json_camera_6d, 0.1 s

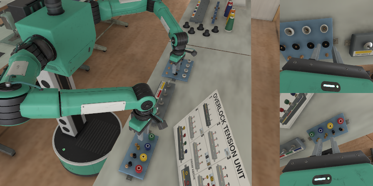R 13 163 815, 2 72 69, -58 57 -58, 27. L 221 -144 1268, 1 72 70, -59 57 -58, 36. Base. Camera 848, -2 -71 -70
{"right": {"position": [0.013, 0.163, 0.815], "rotation": [0.811, 0.395, -0.431, -0.584, 0.571, -0.576], "gripper": 0.027}, "left": {"position": [0.221, -0.144, 1.268], "rotation": [0.810, 0.401, -0.428, -0.586, 0.571, -0.575], "gripper": 0.036}, "base": [0.000, 0.000, 0.000]}

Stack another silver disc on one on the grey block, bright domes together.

{"right": {"position": [0.013, 0.162, 0.815], "rotation": [0.811, 0.395, -0.431, -0.585, 0.571, -0.577], "gripper": 0.027}, "left": {"position": [0.222, -0.134, 1.280], "rotation": [0.810, 0.401, -0.428, -0.586, 0.570, -0.575], "gripper": 0.036}, "base": [0.000, 0.000, 0.000]}
